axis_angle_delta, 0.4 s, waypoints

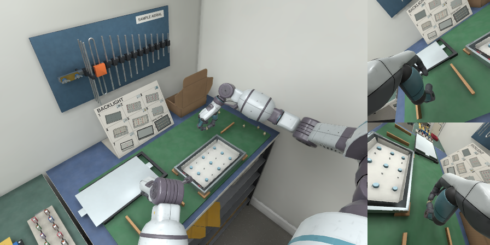R 733 -336 906, 1 0 -100, 41 91 0, 0, tips 24 44 132, 27 72 135, 9 54 83. L 575 183 950, 0 -1 -100, -100 1 0, 16, tips 24 -33 133, 26 -84 135, 8 -55 93. Base. Camera 162 448 1783, 52 -54 -65, -71 -70 1

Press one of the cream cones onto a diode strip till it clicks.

right position: -7.1 7.0 0.0; rotation: 0.07 0.21 0.98 2.8; thumb: 0.1 0.7 -0.3; index: 0.2 -0.8 -0.4; middle: 0.0 0.1 -0.4
left position: 0.0 0.0 -0.1; gripper: 1.6; thumb: 0.0 0.0 0.0; index: 0.0 0.0 0.0; middle: 0.0 0.0 0.0
base: 0.0 0.0 0.0
